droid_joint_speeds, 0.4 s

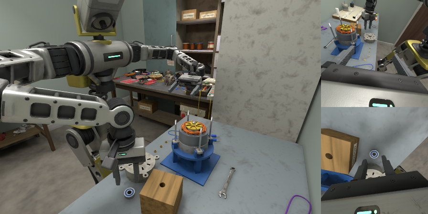R joints 94 68 -115 120 -100 71 110, 355 -284 64, 0 0 -100, -83 -56 0, 41. L joints 82 69 -99 106 -23 60 -96, 365 145 198, -18 -92 -35, -98 19 0, 110. Torso joints 416. Base. Camera 592 -540 426, -41 83 -39, 90 43 -2

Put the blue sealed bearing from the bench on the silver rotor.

[-0.10, -0.04, -0.03, -0.06, -0.09, -0.10, 0.02, 0.63, 0.00, 0.00, 0.00, 0.00, 0.00, 0.00, 0.00, 0.00, 0.000, 0.000, 0.000, 0.000]
